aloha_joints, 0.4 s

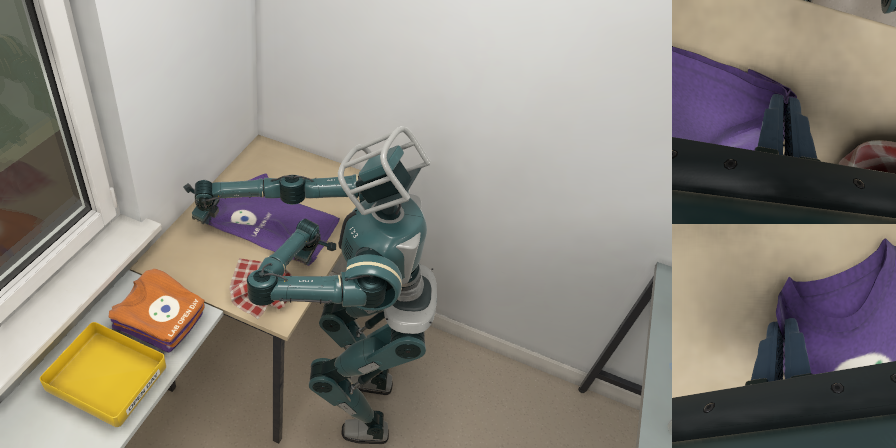R joints 85 -8 -81 5 -118 84 30, 672 -180 31, 11 -29 -95, -29 -92 25, 4. L joints 88 13 -98 123 -101 71 95, 274 -60 28, 1 -25 -97, 28 93 -24, 4. Torso joints 299. Base. Camera 91 1380 1649, 5 -71 -70, -99 -14 7
[1.540, 0.223, -1.704, 2.138, -1.771, 1.237, 1.662, 0.04, 1.489, -0.137, -1.417, 0.090, -2.055, 1.469, 0.530, 0.04, 0.299, 0.000, 0.000, 0.000]

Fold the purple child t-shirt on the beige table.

[1.540, 0.223, -1.704, 2.138, -1.771, 1.237, 1.662, 0.24, 1.489, -0.137, -1.417, 0.090, -2.055, 1.469, 0.530, 0.24, 0.299, 0.000, 0.000, 0.000]
